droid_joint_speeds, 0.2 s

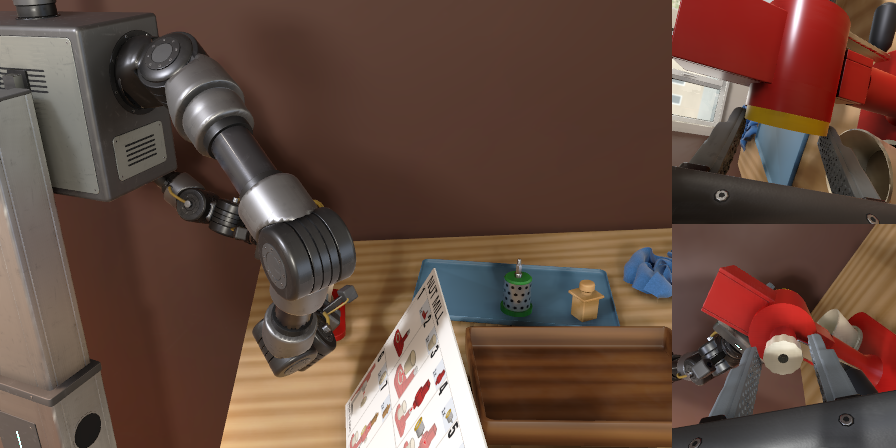R joints -48 53 -31 104 44 40 82, 238 -368 144, 89 45 0, 32 -64 -70, 43. L joints 54 -10 -120 71 18 -1 -21, 354 -311 146, 1 -97 -23, -12 23 -97, 64. Torso joints 902. Base. Camera -780 -957 769, 82 42 -40, 44 -90 -4

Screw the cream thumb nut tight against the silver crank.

[0.03, 0.03, -0.07, 0.00, 0.06, -0.03, -0.55, 0.61, 0.00, 0.00, 0.00, 0.00, 0.00, 0.00, 0.00, 0.51, 0.001, 0.000, 0.000, 0.00]
